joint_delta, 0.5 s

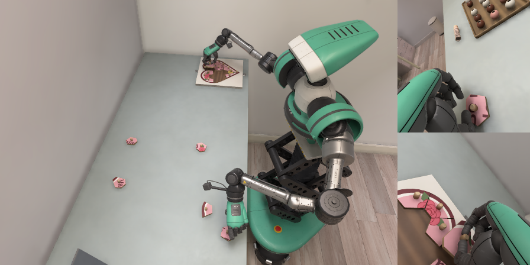R joints 7 58 47 59 72 -83 -58, 363 -716 868, 4 0 -100, 99 14 4, 1, tips 17 34 106, 19 56 109, 6 44 66, -10 41 59, -21 40 54. L joints 61 67 -62 108 43 -107 119, 471 403 853, 1 0 -100, -8 -100 0, 10, tips 18 -29 107, 17 -66 108, 6 -43 74, -10 -40 66, -21 -39 59. Torso joints 225. Base. Camera 675 952 1942, -10 -70 -70, -99 14 0

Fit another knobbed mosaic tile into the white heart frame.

R505511502464502502474499t500502499i501496498m500500500r500500500l500500500 L500500500500500500500501t500500500i500500500m500500500r500500500l499500500 B500500500
